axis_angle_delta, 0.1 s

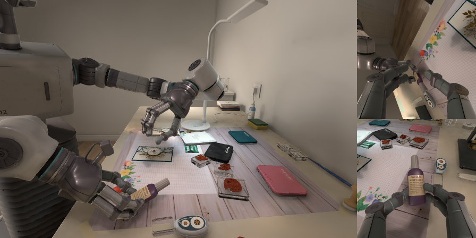R 747 78 43, 33 66 -67, 91 -42 3, 29, tips 0 -24 145, 12 21 146, -12 24 146. L 681 198 137, -11 -73 -68, 9 67 -74, 32, tips 0 25 145, 12 -24 146, -12 -24 146. Camera 1021 -83 328, -63 71 -31, 74 67 2

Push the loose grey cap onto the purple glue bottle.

right position: 0.5 0.8 0.1; rotation: -0.82 0.33 -0.46 9.7; gripper: 1.4; thumb: 0.0 1.4 -0.5; index: 0.0 -0.9 -0.3; middle: 0.0 -1.3 -0.4
left position: 0.0 0.0 0.0; gripper: 3.3; thumb: 0.0 0.0 0.1; index: 0.0 0.1 0.0; middle: 0.0 -0.1 0.0
